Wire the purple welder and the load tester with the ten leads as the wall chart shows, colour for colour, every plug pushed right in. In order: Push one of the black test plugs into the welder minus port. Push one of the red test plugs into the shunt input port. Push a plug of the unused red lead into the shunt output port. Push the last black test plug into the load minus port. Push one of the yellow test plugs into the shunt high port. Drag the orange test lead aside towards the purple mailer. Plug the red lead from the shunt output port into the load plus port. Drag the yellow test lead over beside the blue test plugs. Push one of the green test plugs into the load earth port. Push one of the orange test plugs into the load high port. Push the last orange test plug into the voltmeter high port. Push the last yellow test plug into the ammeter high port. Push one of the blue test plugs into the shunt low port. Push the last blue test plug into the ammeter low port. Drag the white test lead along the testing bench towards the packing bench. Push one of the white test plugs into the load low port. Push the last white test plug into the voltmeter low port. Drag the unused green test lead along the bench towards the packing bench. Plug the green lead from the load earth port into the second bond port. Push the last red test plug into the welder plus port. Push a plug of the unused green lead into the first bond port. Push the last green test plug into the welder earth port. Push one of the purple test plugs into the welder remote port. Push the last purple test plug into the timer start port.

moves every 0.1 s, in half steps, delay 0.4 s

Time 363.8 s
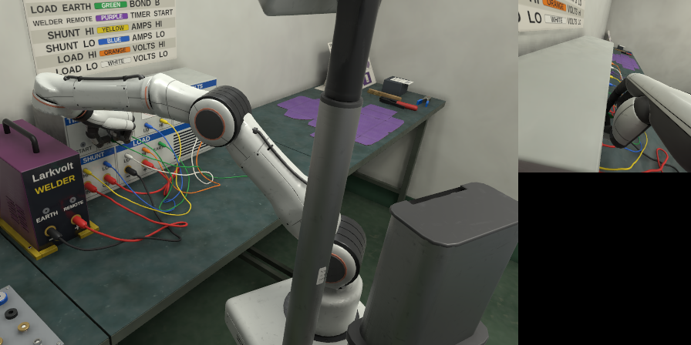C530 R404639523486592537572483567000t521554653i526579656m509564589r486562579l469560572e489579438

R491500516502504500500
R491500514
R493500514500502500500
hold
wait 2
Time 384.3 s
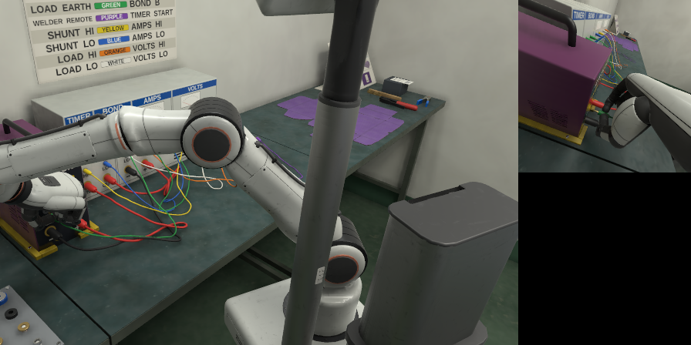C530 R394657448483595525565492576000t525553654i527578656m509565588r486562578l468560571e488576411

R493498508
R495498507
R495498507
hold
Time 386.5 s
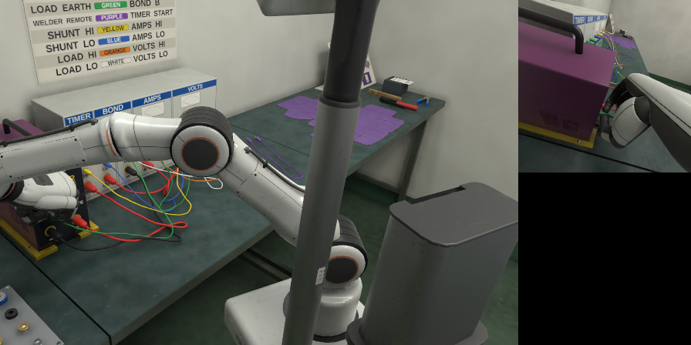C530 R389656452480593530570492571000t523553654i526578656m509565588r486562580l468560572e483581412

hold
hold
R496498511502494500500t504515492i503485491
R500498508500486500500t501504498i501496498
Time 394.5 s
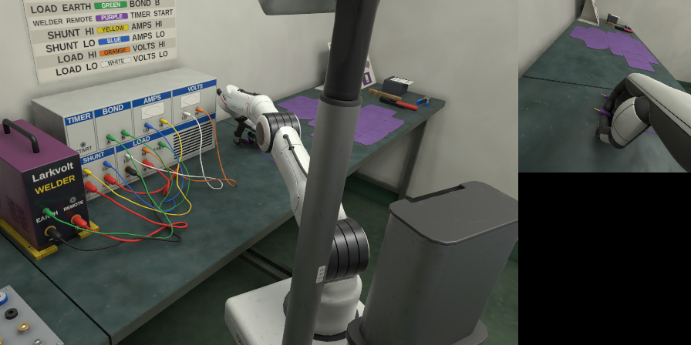C530 R502683630484595527585499553003t524549655i525585657m508561605r486557594l470555585e522610495

Rt500499500i500499500
Rt501508496i501491495m500500498r500500498l501500498
Rt502517491i503483489m501500496r500500496l501500496
Rt503524487i505478485m501500495r500500496
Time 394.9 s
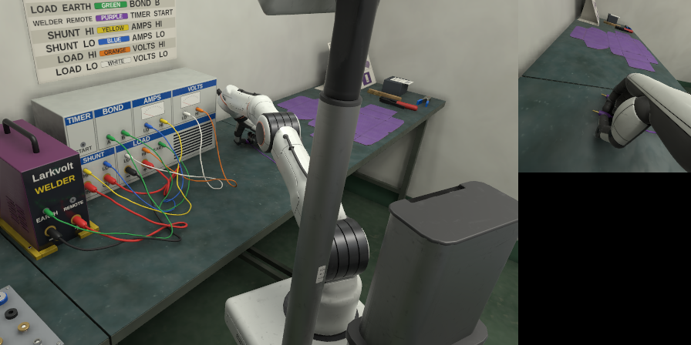C530 R502683630484595527585500553000t525551654i526580657m508561605r486557594l470555585e522610495

Rt503522488i505479487m500500495r500500496l501501496
Rt503524488i505478487m500500495r500500496l501501496
Rm500500496r500500496
Rm500500496r500501496l500501497
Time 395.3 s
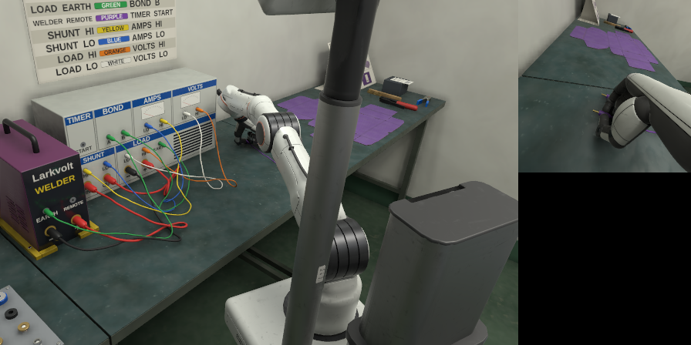C530 R502684630484595527585500553000t525553653i526578655m509561602r486557591l470556582e522610495

Rt503523487m500500496r500501496l500501497
R503496497
R514476491m500501496r499501496l500501497
R529448483500502500500t502522488i504480487l500501497
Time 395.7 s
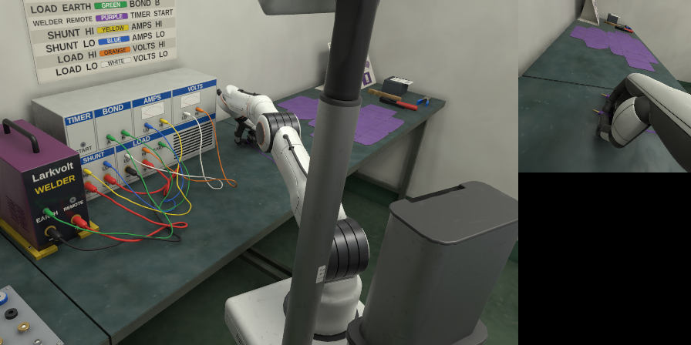C530 R502684630484595527585500553000t525553654i526578656m509562596r486557586l470557578e522610495

R544422468500504502500t502518490i504483490m500501497r499501497
R553416452498504502500t501516491i503485491m500502498r500502498l500501498
R552418436498502502500t502519490i504482489l500501499
R547424424498502502500t503522488i505479487r500502499
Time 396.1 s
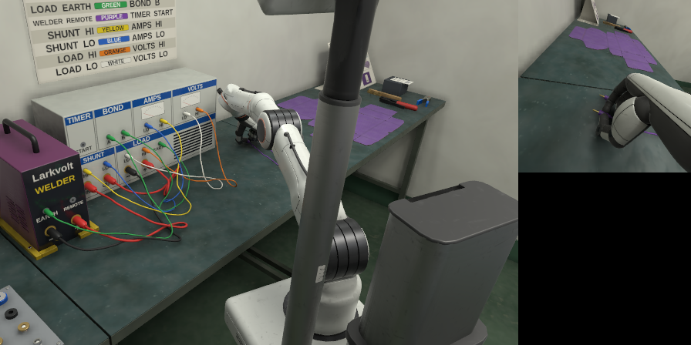C530 R504681629484595527585499553000t525553654i526578656m509562591r486558582l470558574e522608494

R538428410497502503500t503523487i505478486r499502500
R527430398
R513438389496500501500
R499446382497498503500
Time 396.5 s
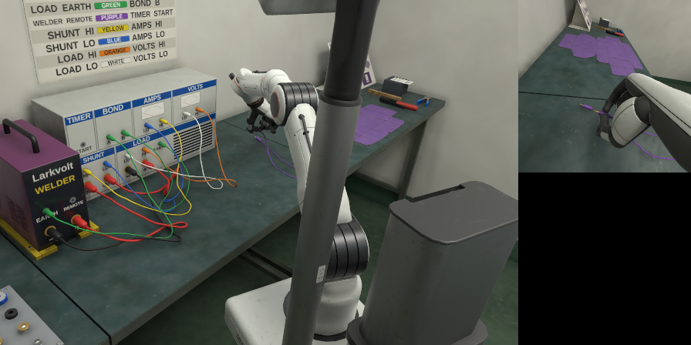C530 R514664618482594528586501551000t525553654i526578656m509564588r486560579l469559572e529587484

R483454375495496503500
R469462374495496503500
R455470375495496503500
R445478377495496503500
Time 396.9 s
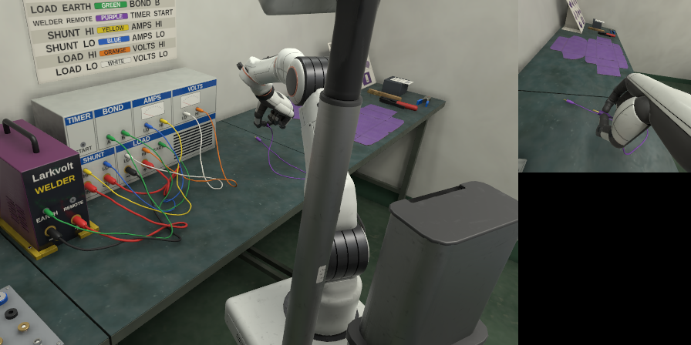C530 R519650596480594528586503551000t525553654i526578656m509564588r485561579l469560572e535566465

R437484379495494503500
R431488380494494501500
R427490379495494503500
R425494381495494503500
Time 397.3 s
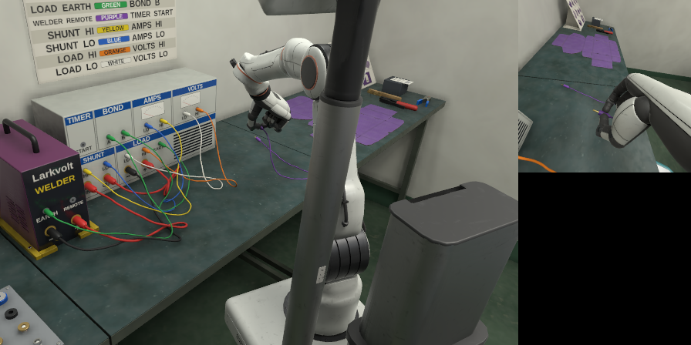C530 R512642568477594526585506553000t525553654i526578656m509564588r485561579l469560572e540555441

R426496383495492503500
R423498381495492503500
R424500383495494503500
R421502382495492503500
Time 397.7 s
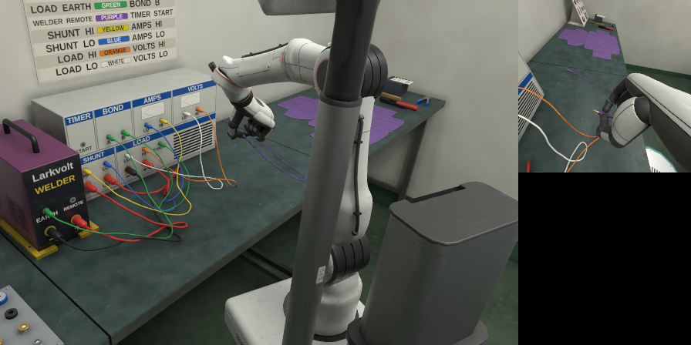C530 R497640542475594525583508556000t525553654i526578656m509564588r485561579l469560572e544551424

R413508392
R403516408496494501500
R395522410494492501500
R404528404490492502500
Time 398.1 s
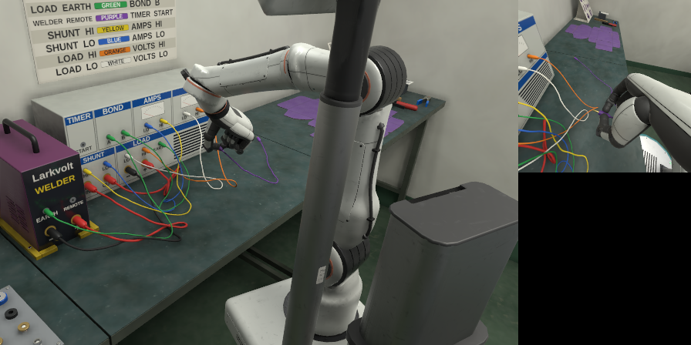C530 R481639517473593523580509559000t525553654i526578656m509564588r485561579l469560572e550550416

R416524395490492502500
R422518384491490504500
R422510386493488506500
R419504389495484505500
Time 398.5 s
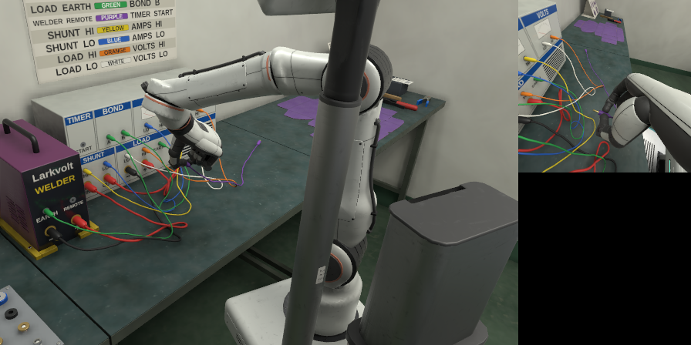C530 R460643496472594521578510562000t525553654i526578656m509564588r485561579l469560572e546550418

R412504394497482507500
R406506397498480509500
R414518416498482509500
R430532439497486507500
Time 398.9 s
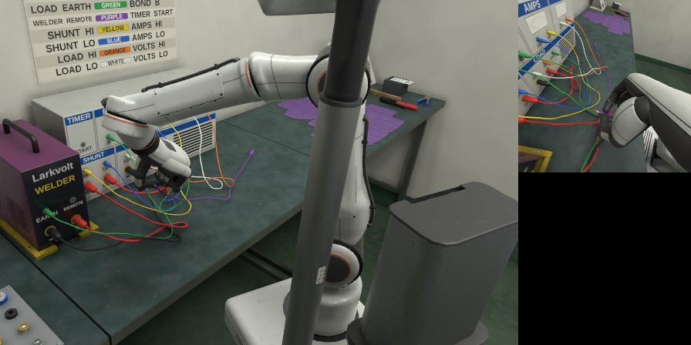C530 R443647472469594516573513567000t525553654i526578656m509564588r485561579l469560572e539551418

R447538464497490507500
R465534489
R484522501498496502500
R494510501
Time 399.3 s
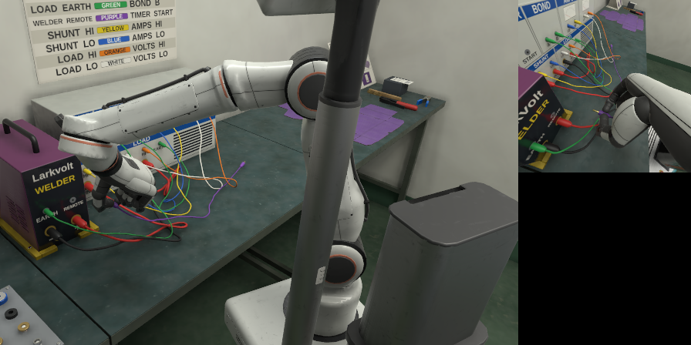C530 R424650453464592512564515575000t525553654i526578656m509564588r485561579l469560572e529553416

R500500500t502521488i504480488
Rt501517491i503484491m500500499r500501499
Rt501513493i502488493m500501498r500501497l500501499
Rt501510495i500490495m500500499r500501498
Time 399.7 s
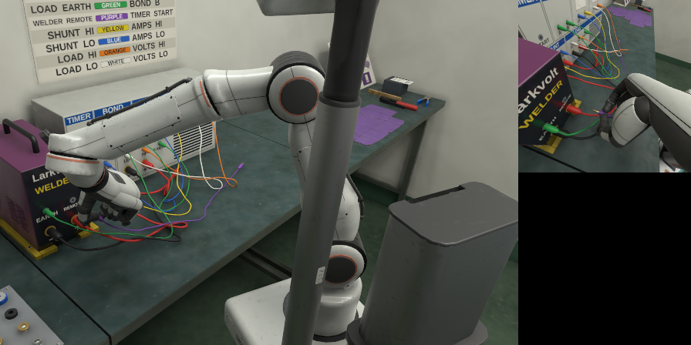C530 R418656450462592510561517577000t525553654i526578656m509564588r485561579l469560572e521555415

Rr500500499
Rm500499501r500500501l501499501
hold
hold
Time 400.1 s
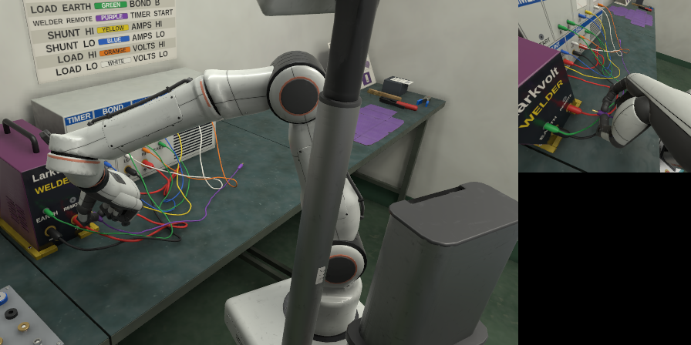C530 R418656450462592510561517578000t524553654i528578657m509565587r486562578l468560571e521555415

hold
hold
hold
R502500502
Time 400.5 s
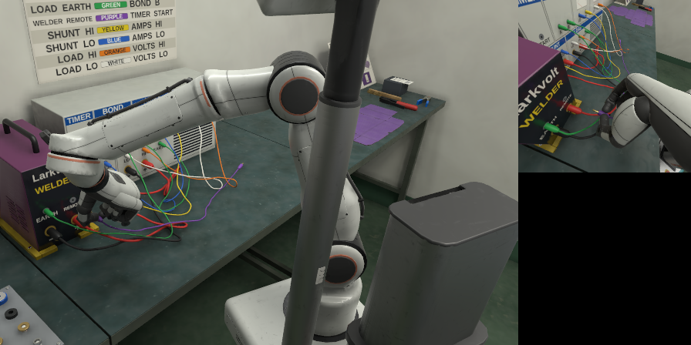C530 R418656450462592510561517578000t524553654i527578657m509564588r486562579l469560571e521555415

hold
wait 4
R490498510
R478498519
R466498530500498502500
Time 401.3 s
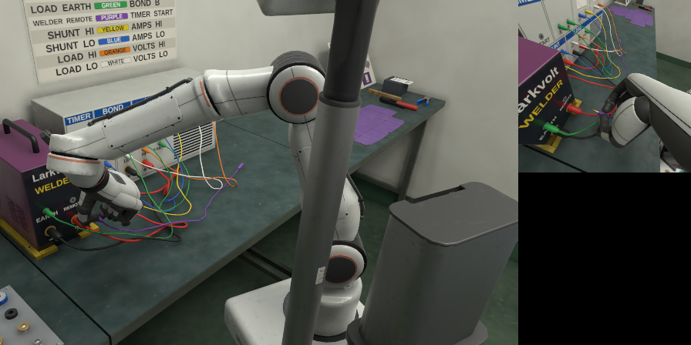C530 R418656450462592510561517578000t524553654i527578657m509564588r486562579l469560572e521555415

R460498533
R462498533500498502500
R469498527t502513493i502488493m500500501
R479498519t503516492i503485491
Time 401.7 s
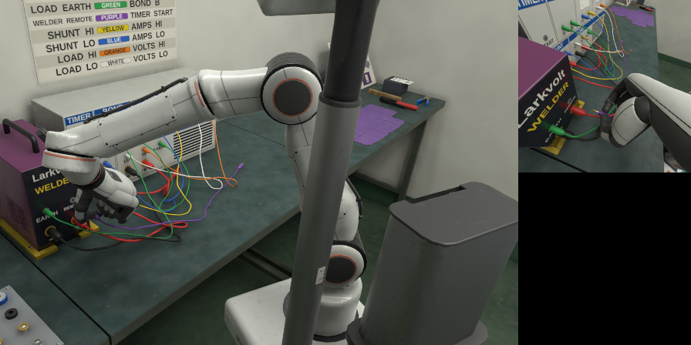C530 R414656453462592510561517578000t524553654i527578657m509564588r486562579l469560572e519556416

R486498513t503515492i503486491
Rt502511494i500490494m500500499
hold
Rm499500500
